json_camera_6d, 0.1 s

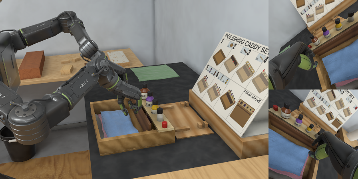R -12 82 1038, 6 89 45, 97 -16 19, 10, tips 15 29 124, 15 65 125, 6 44 74, -10 40 66, -21 39 59. L -66 -2 1237, 10 93 35, -96 18 -20, 10, tips 15 -29 124, 15 -65 125, 6 -43 74, -10 -40 66, -21 -39 60. Base. Camera 591, -5 -92 -39
{"right": {"position": [-0.012, 0.082, 1.038], "rotation": [-0.238, -0.423, 0.874, 0.970, -0.156, 0.189], "gripper": 0.010, "thumb": [0.015, 0.029, 0.124], "index": [0.015, 0.065, 0.125], "middle": [0.006, 0.044, 0.074], "ring": [-0.010, 0.040, 0.066], "little": [-0.021, 0.039, 0.059]}, "left": {"position": [-0.066, -0.002, 1.237], "rotation": [0.249, 0.318, -0.915, -0.964, 0.176, -0.201], "gripper": 0.010, "thumb": [0.015, -0.029, 0.124], "index": [0.015, -0.065, 0.125], "middle": [0.006, -0.043, 0.074], "ring": [-0.010, -0.040, 0.066], "little": [-0.021, -0.039, 0.060]}, "base": [0.000, 0.000, 0.000]}

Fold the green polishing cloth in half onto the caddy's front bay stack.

{"right": {"position": [-0.013, 0.079, 1.043], "rotation": [-0.239, -0.418, 0.876, 0.969, -0.157, 0.189], "gripper": 0.010, "thumb": [0.015, 0.029, 0.124], "index": [0.015, 0.065, 0.125], "middle": [0.006, 0.044, 0.073], "ring": [-0.010, 0.040, 0.065], "little": [-0.022, 0.039, 0.059]}, "left": {"position": [-0.067, -0.004, 1.242], "rotation": [0.249, 0.312, -0.917, -0.964, 0.171, -0.204], "gripper": 0.010, "thumb": [0.015, -0.029, 0.124], "index": [0.015, -0.064, 0.125], "middle": [0.006, -0.044, 0.074], "ring": [-0.010, -0.040, 0.066], "little": [-0.021, -0.039, 0.060]}, "base": [0.000, 0.041, 0.003]}
